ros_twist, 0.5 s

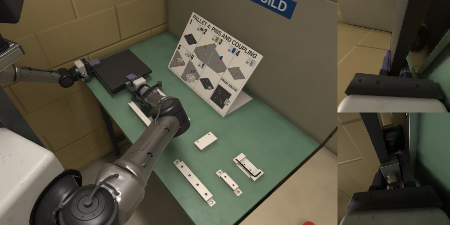R 673 119 47, 44 89 -14, -7 -13 -99, 35. L 693 332 55, 89 -45 0, 0 0 -100, 16. Base. Camera -24 -435 847, 57 29 -77, 45 -89 0

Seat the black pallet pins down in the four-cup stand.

right_twist: {linear: {x: -0.002, y: 0.001, z: 0.005}, angular: {x: 0.00, y: -0.01, z: 0.00}}
right_gripper: {position: 0.050}
left_twist: {linear: {x: -0.002, y: 0.000, z: -0.004}, angular: {x: 0.01, y: 0.02, z: 0.00}}
left_gripper: {position: 0.028}
cmd_vel: {linear: {x: 0.000, y: 0.000}, angular: {z: 0.002}}
